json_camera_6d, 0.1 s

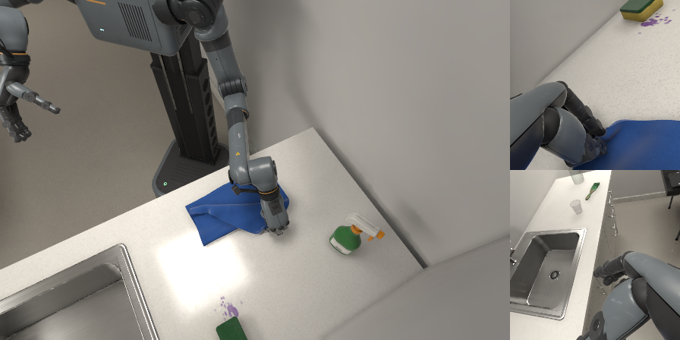R -535 -115 760, 55 76 34, -83 54 15, 96, tips 17 -13 122, 29 106 124, 6 107 125, -18 107 121. L 50 183 998, -2 48 87, -44 -79 42, 1, tips 16 -34 124, 24 -51 125, 6 -51 125, -13 -47 121. Camera 1890, 3 -48 -88
{"right": {"position": [-0.535, -0.115, 0.760], "rotation": [0.068, 0.363, -0.929, -0.832, 0.535, 0.148], "gripper": 0.096, "thumb": [0.017, -0.013, 0.122], "index": [0.029, 0.106, 0.124], "middle": [0.006, 0.107, 0.125], "ring": [-0.018, 0.107, 0.121]}, "left": {"position": [0.050, 0.183, 0.998], "rotation": [-0.896, 0.377, -0.234, -0.443, -0.790, 0.425], "gripper": 0.001, "thumb": [0.016, -0.034, 0.124], "index": [0.024, -0.051, 0.125], "middle": [0.006, -0.051, 0.125], "ring": [-0.013, -0.047, 0.121]}}

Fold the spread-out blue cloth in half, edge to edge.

{"right": {"position": [-0.534, -0.115, 0.760], "rotation": [0.069, 0.364, -0.929, -0.832, 0.535, 0.148], "gripper": 0.096, "thumb": [0.017, -0.013, 0.122], "index": [0.029, 0.106, 0.124], "middle": [0.006, 0.107, 0.125], "ring": [-0.018, 0.107, 0.121]}, "left": {"position": [0.049, 0.175, 0.996], "rotation": [-0.912, 0.351, -0.213, -0.410, -0.798, 0.442], "gripper": 0.000, "thumb": [0.022, -0.074, 0.104], "index": [0.022, -0.027, 0.113], "middle": [0.006, -0.039, 0.118], "ring": [-0.013, -0.047, 0.121]}}
